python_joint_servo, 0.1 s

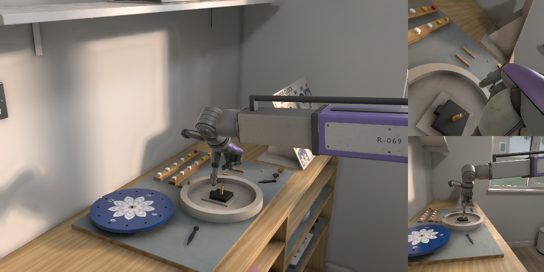R joints 0 83 168 -38 -82 91, 717 -107 109, 0 -1 -100, 8 -100 1, 63, tips 15 -9 122, 15 102 119, 6 36 87, -8 32 78, -18 32 70. Torso joints 692. Base. Camera 139 887 650, 51 -79 -34, -84 -55 1
arm.servo_j([-0.004, 1.443, 0.168, -0.656, -1.424, 1.590])
arm.gripper.move(0.063)
arm.move_thumb(0.015, -0.009, 0.122)
arm.move_index(0.015, 0.102, 0.119)
arm.move_middle(0.006, 0.036, 0.087)
arm.move_ring(-0.008, 0.032, 0.078)
arm.move_little(-0.018, 0.032, 0.070)
torso.move(0.692)
base.move(0.000, 0.000, 0.000)

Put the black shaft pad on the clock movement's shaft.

arm.servo_j([0.015, 1.442, 0.164, -0.657, -1.409, 1.571])
arm.gripper.move(0.051)
arm.move_thumb(0.015, 0.001, 0.122)
arm.move_index(0.015, 0.094, 0.121)
arm.move_ring(-0.008, 0.031, 0.078)
arm.move_little(-0.017, 0.032, 0.070)
